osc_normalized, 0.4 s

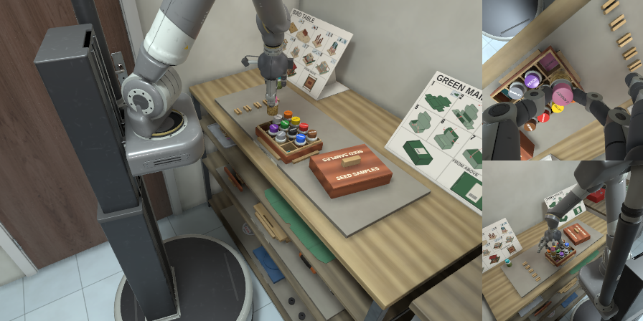R 454 188 1024, 6 10 -99, 44 89 11, 26, tips 0 -26 175, 30 99 175, 0 23 177, -30 95 176. Base. Camera 81 -791 1633, 19 73 -65, 96 -27 -3

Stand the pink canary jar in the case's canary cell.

[-0.135, -0.067, -0.068, 0.001, -0.003, -0.138, 0.86, 0.000, 0.000, 0.000, 0.000, -0.020, 0.004, 0.000, 0.000, 0.000, 0.000, 0.000, 0.000, 0.000, 0.000, 0.000]
